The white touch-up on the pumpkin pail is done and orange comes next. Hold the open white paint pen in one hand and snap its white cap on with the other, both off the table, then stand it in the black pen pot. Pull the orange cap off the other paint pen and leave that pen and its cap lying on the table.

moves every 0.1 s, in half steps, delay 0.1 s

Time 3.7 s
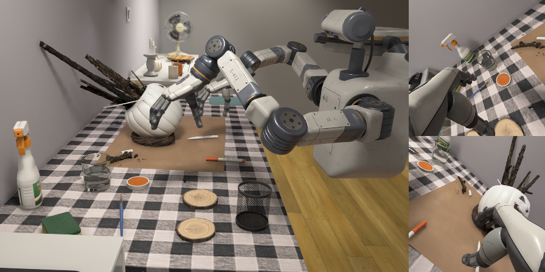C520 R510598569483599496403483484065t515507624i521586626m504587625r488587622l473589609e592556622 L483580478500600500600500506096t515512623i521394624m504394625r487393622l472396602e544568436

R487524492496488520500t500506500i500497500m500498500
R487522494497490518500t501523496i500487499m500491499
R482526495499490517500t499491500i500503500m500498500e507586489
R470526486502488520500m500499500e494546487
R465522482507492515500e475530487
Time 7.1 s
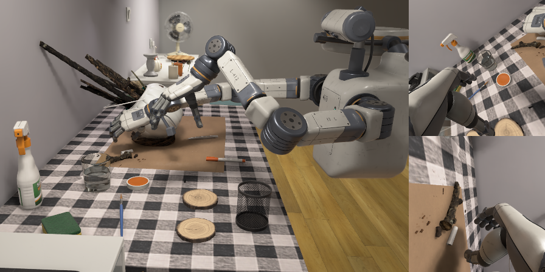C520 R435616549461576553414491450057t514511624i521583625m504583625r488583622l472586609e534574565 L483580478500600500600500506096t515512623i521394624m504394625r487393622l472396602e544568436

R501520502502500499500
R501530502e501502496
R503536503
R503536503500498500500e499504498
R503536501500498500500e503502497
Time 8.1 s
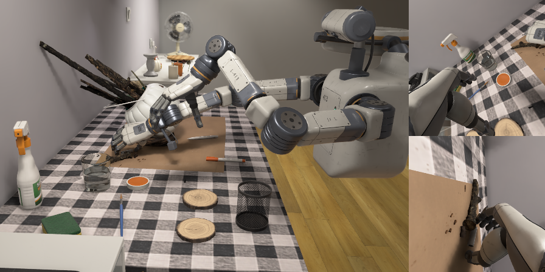C520 R435629549461575553414491449057t511511624i521583625m504583625r488583622l472586609e534576563 L484580478500600500600500506096t515512623i521394624m504394625r487393622l472396602e544568436

Rt506500501
Rt507500501
Rt508500501
R499510504t506500500i500499500r500498500l500497500
R501506504499500498500t505505500i500497500m500499500
R501502502501500497500t505510500i500495500m500498500r500494500l500494500
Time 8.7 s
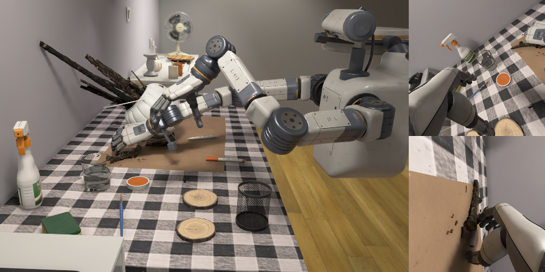C520 R435629549461575554414492449057t511511624i521583625m504583625r488583622l473584609e534576563 L484580478500600500600500506096t515512623i521394624m504394625r487393622l472396602e544568436

R500500500t504512500i500493500m500497500
Rt503512499i500493500m500496500r500495500l500496500
Rt502509499i500493500m500495500r500495500l500496500
Rt502508499i500494500m500494500r500495500l500495500
Rt501506499i500493499m500495499r500495500l500495500
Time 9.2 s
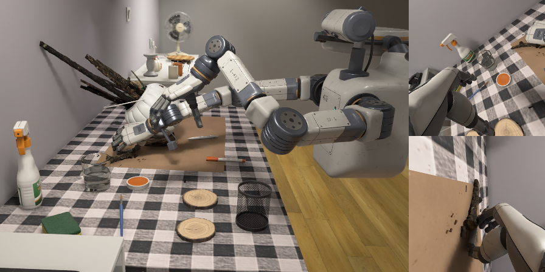C520 R435629549462575554414493449038t514524623i520576625m504578625r488575622l472577609e534576562 L483580478500600500600500506096t515512623i521394624m504394625r487393622l472396602e544568436

Rt501506499i500493499m500496500r500496500l500496500
Rt501507499i500492499m500496500r500496500l500496500
hold
Ri500491499r500498500
R501500502t501508499m500498500r500498500l500498500
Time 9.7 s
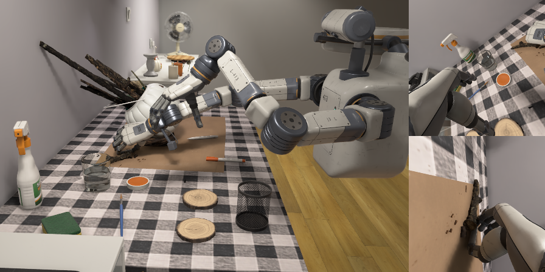C520 R435629549461575554414493449033t514525624i520575625m504571625r488569622l472571609e534576563 L484580478500600500600500506096t515512623i521394624m504394625r487393622l472396602e544568436

R501496502i500490499r500498500
R503488503
R508478504t501506499i500492499r500499500l500499500
R518468505t501503499i500495499m500501500
R528462503
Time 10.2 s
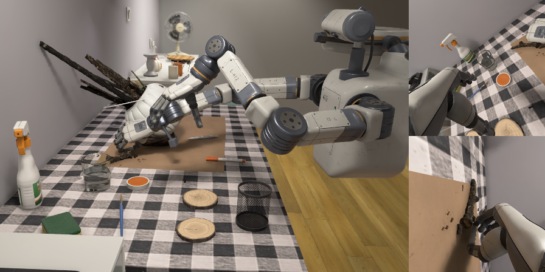C520 R438624550462575554414493449033t514524624i521574626m504570625r488567622l472569609e534572568 L483580478500600500600500506096t515512623i521394624m504394625r487393622l472396602e544568436

R546468498499500498500
R559482487t501506499i500495499
R575494478497498497500t501507499i500494499m500499500
R587502470497496497500t502508499
R593506468497498497500t502509499i500493499
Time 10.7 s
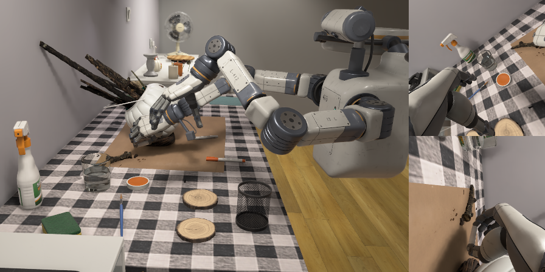C520 R455620546461576552415493448033t514524624i521574626m504570625r488567622l472569609e539565582 L483580478500600500600500506096t515512623i521394624m504394625r487393622l472396602e544568436

R592508466497498497500t502510498i500492499
R588508468497498497500t501510498m500499500
R583510471497498497500t501511498i499490499m500498500r500499500l500499500
R562516478499498496500t501510498i499490498
R539524485499500496500t502509498
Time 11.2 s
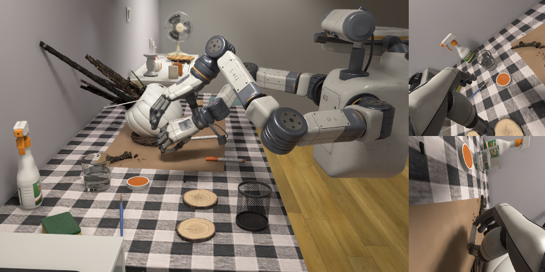C520 R477622538461578549416493446031t514526624i521575626m504568625r488566622l472568609e541565588 L484580478500600500600500506096t515512623i521394624m504394625r487393622l472396602e544568436

R520528491t502505499i499492499m500501500
R509528495t501502500i500494499m500502500
R500522500
R498516501i500494499
Rt501505499
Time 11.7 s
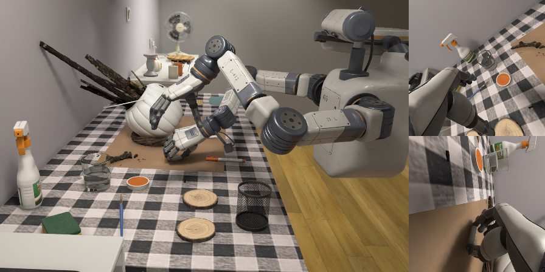C520 R480628537462579549416493446033t515523624i521573626m504570625r488566622l472568609e541568587 L484580478500600499600500506096t515512623i521394624m504394625r487393622l472396602e544568436

hold
hold
R500506500t501502500i500498500
Rt500500501i501500500
Rt500498500i500503500m500502500r500502500l500502500
Rt500496500i500505500m500505500r500505500l500505500
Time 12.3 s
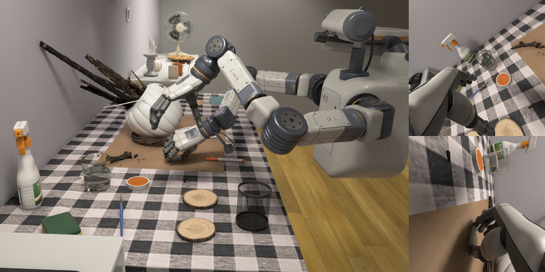C520 R480628537462579549416493446035t513522625i521574625m504571625r488567622l472569609e541568587 L484580478500600500600500506096t515512623i521394624m504394625r487393622l472396602e544568436

Rt501488499i500511500m500511500r500516500l500516500
R501504502t502485500i500514500m500512501r500516500l500516500
R501492502t503485499i501514499m500509500
R504478505498504501500t504489499m500504500
R509464514492514502500t502496500i500498500r500502500
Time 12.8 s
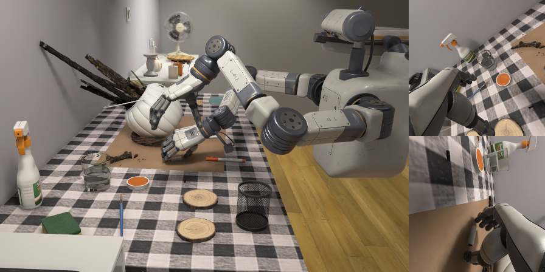C520 R481625538463579549415492448067t516505623i521590625m504583625r488583622l472586610e541567588 L483580478500600500600500506096t515512623i521394624m504394625r487393622l472396602e544568436

R512460524489524504500t500503500i500494500
R515460529485528505500t499505501i500494501
R517462532483530505500i500497500
R515470529487528504500
R511478522490520501500
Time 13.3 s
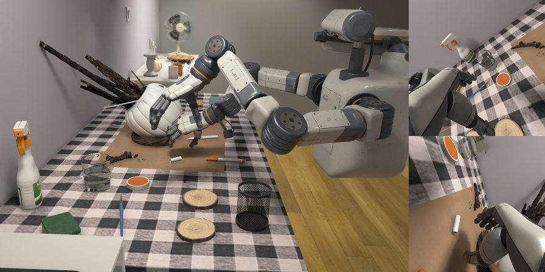C520 R485616544471584546406483471059t515509624i521584625m504583625r488584622l472586610e544564593 L483580478500600500600500506096t515512623i521394624m504394625r487393622l472396602e544568436

R506488511494510500500 L500500500
R501496504498504501500
hold
hold
Lm500501500
Li498500500m500515500r500508501l500501501
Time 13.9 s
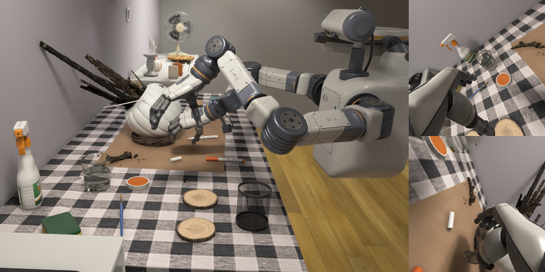C520 R485615546473585545404482476059t515510624i521584625m504583625r488584622l472586610e545564594 L484580478500600499600500506096t515512623i521394624m504394625r487393622l472396602e544568436

Li496500500m500547485r500538496l502520507
Li495500500m501556465r502563471l505552499
Li496500500m502544453r502555450l507563472
Lm502519463r502529450l505544452
Lr501507474l502515459
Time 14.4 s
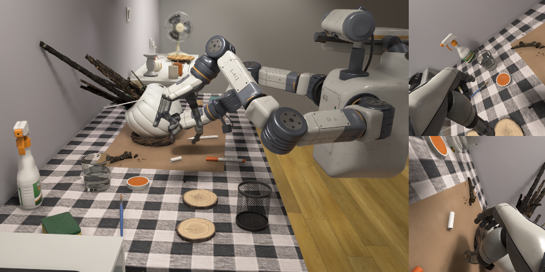C520 R485615546473585545405482476059t515510624i521584625m504583625r488584622l472586610e545564594 L484580478500600500600500506072t515512623i516395624m506455581r489460577l479461580e544568436

Lm501501493r501501494l500500480
Lr501500498
Ri500501501m500499500 Lr500499496l501500498
Rt500495500i499507501m500490497r500494498l501499500
Rt500487501i497514501m501470481r501473488l503482499
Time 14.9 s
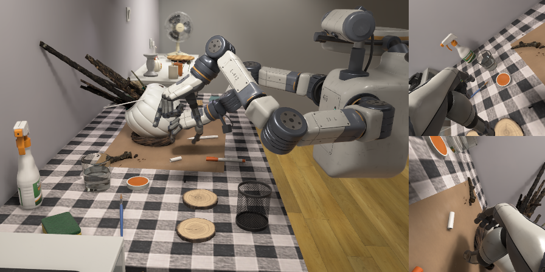C520 R485615546473585545405482476059t515509624i521586626m504581625r488583621l472585610e545564594 L483580478500600499600500506072t515512623i515395624m507456574r490460567l479461560e544568436

Rt500481499i495518498m502464462r501461469l506461486
Rt500483498i495515497m502472458r502464455l506455461
Rr501482457l504472453
Rr500495475l501491466
Rm500499494r501500490l500501485
